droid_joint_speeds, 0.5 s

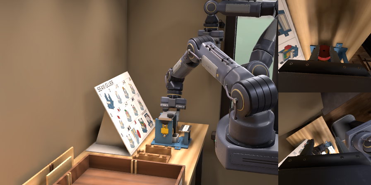R joints -30 -24 -32 109 -33 92 114, 252 -383 352, 0 0 -100, -91 42 0, 67. L joints -55 86 -2 49 -20 77 -26, 392 -224 53, 0 30 -95, -100 1 0, 32. Torso joints 530. Base. Camera 104 1397 552, 26 -94 -21, -96 -27 2

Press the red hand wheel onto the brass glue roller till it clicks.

[0.00, 0.00, -0.02, 0.00, 0.00, -0.01, -0.02, 0.39, -0.02, 0.08, 0.01, -0.16, 0.01, 0.09, -0.01, 0.41, 0.000, 0.000, 0.001, 0.003]
